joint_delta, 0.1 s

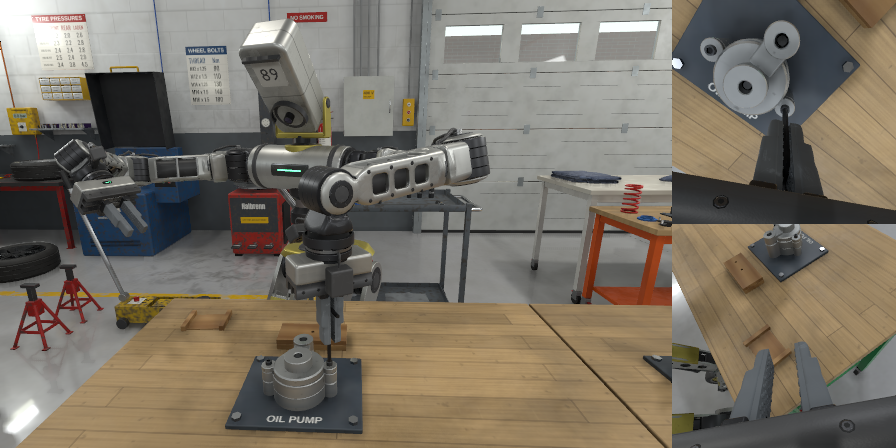R joints 86 54 -74 94 -53 70 -53, 470 -131 212, 0 77 -64, 100 0 0, 21. L joints 108 54 -111 85 -79 85 -99, 496 329 114, 0 0 -100, -79 62 0, 5. Torso joints 341. Base. Camera 911 562 404, -85 -45 -26, -47 88 -1

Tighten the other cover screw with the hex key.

L490499512498494503237495
